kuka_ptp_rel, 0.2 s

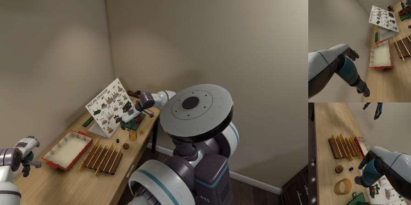R joints 78 53 -52 131 68 -68 -2, 578 -81 146, 19 0 -98, 37 93 7, 17, tips 21 32 153, 23 84 155, 8 54 92. L joints 45 89 -7 119 86 -54 -8, 640 449 281, 27 13 -95, -80 59 -15, 119, tips 21 14 152, 30 -130 154, 6 -130 154. Torso joints 453. Base. Camera -61 405 1011, 51 -59 -63, -73 -68 6

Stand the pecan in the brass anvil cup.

R: PTP_REL {A1 0.82, A2 -2.69, A3 -2.18, A4 -1.08, A5 2.26, A6 -1.97, A7 -4.54}
R: GRIP(17.1)
L: PTP_REL {A1 0.04, A2 -0.15, A3 0.00, A4 -0.11, A5 -0.02, A6 -0.11, A7 -0.11}
